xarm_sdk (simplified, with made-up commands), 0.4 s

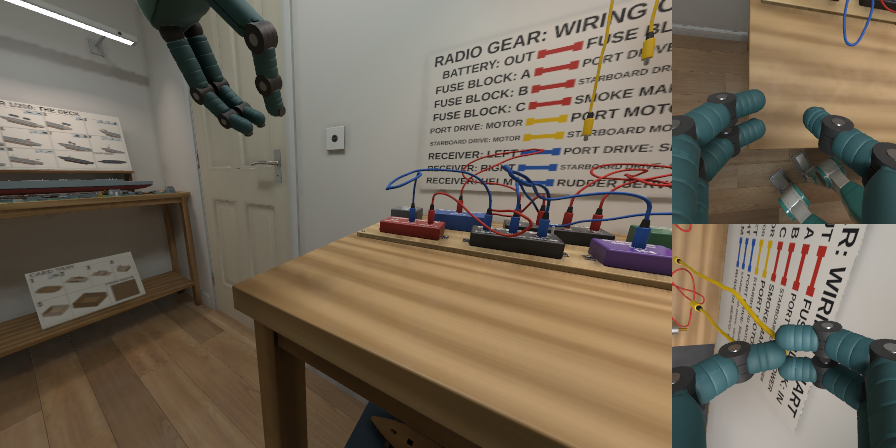R 607 -446 499, 53 -23 -82, 80 -20 57, 0, tips 0 -8 129, 12 3 130, -12 3 130. L 451 84 191, 33 -46 -82, -58 -79 21, 26, tips 0 22 145, 12 -21 146, -12 -21 147. Base. Head 0 13. Camera 192 2 124, 98 0 -22, 0 -100 0
right.set_servo_cartesian([607.1, -446.0, 499.4, 145.0, 4.8, 72.8])
right.set_gripper_position(0)
right.move_thumb(0.0, -7.6, 129.3)
right.move_index(11.5, 3.2, 130.1)
right.move_middle(-11.5, 3.2, 130.4)
left.set_servo_cartesian([451.3, 84.4, 190.7, 165.6, -32.0, -28.8])
left.set_gripper_position(173)
left.move_thumb(0.0, 22.1, 145.3)
left.move_index(11.5, -20.8, 146.4)
left.move_middle(-11.5, -20.7, 146.8)
base.move(0.0, 0.0, 0.0)
head.move(0.0, 12.5)

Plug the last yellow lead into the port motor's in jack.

right.set_servo_cartesian([605.2, -448.5, 499.4, 145.0, 4.7, 72.8])
right.move_thumb(0.0, -3.5, 126.7)
right.move_index(11.5, 0.6, 128.7)
right.move_middle(-11.5, -0.6, 128.9)
left.set_servo_cartesian([449.8, 82.6, 191.5, 165.8, -32.0, -28.9])
left.set_gripper_position(174)
left.move_thumb(0.0, 22.2, 145.3)
left.move_index(11.5, -20.9, 146.4)
left.move_middle(-11.5, -20.8, 146.7)
base.move(9.0, 16.1, -2.2)
